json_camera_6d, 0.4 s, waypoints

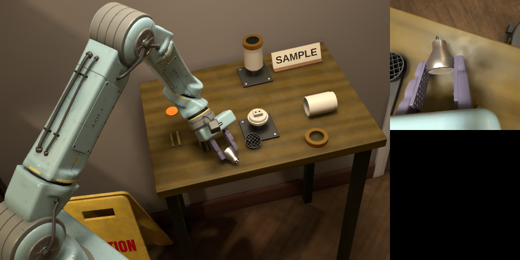R 69 61 1183, 51 85 13, -77 52 -37, 33. Camera 922, -13 -69 -71
{"arm": {"position": [0.069, 0.061, 1.183], "rotation": [0.385, -0.091, -0.918, -0.768, 0.521, -0.373], "gripper": 0.033}}

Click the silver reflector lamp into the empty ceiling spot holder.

{"arm": {"position": [0.085, 0.014, 1.156], "rotation": [0.680, 0.074, -0.729, -0.607, 0.616, -0.503], "gripper": 0.000}}
